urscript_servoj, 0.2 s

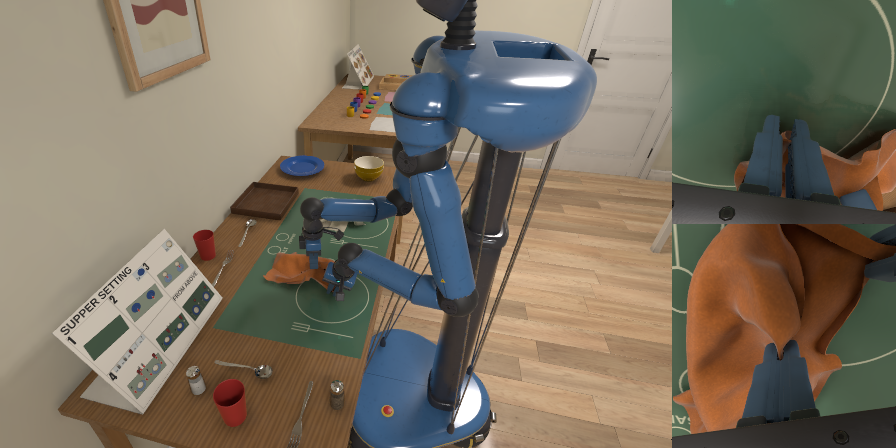R joints -36 6 99 0 -104 17, 397 20 836, 1 1 -100, -33 94 1, 3. L joints -23 -29 120 7 -68 -67, 311 90 801, 32 -25 -91, 95 5 32, 11. Torso joints 706. Base. Camera 53 1017 1719, 21 -80 -56, -97 -25 -1
servoj([-0.6363, 0.1045, 1.7279, 0.0043, -1.8163, 0.2983]) # right
rq_move(247) # right
servoj([-0.4077, -0.5101, 2.1019, 0.1146, -1.1867, -1.1777]) # left
rq_move(226) # left
set_torso([0.706])
set_base([0.000, 0.000, 0.0000])

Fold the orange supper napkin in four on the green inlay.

servoj([-0.6189, 0.0772, 1.7915, -0.0024, -1.8335, 0.4274]) # right
rq_move(255) # right
servoj([-0.4289, -0.4973, 2.1146, 0.0763, -1.2324, -1.1512]) # left
rq_move(239) # left
